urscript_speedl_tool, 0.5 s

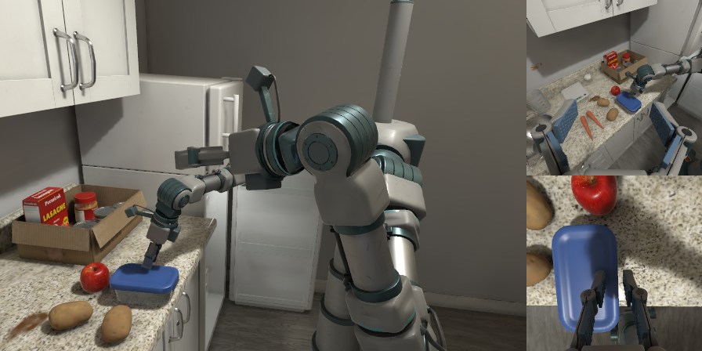R -283 534 783, -34 94 2, 6 0 100, 25. L -72 139 469, -70 32 63, 70 15 70, 96. Base. Camera 1532, 2 32 95, 100 -6 0

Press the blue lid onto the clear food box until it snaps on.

speedl(in_tool([0.008, -0.072, -0.005, 0.01, 0.00, 0.00]), a=5) # right
rq_move(255) # right
speedl(in_tool([0.000, 0.001, 0.000, 0.00, 0.00, 0.00]), a=5) # left
rq_move(0) # left
set_base([0.000, 0.000, 0.000])
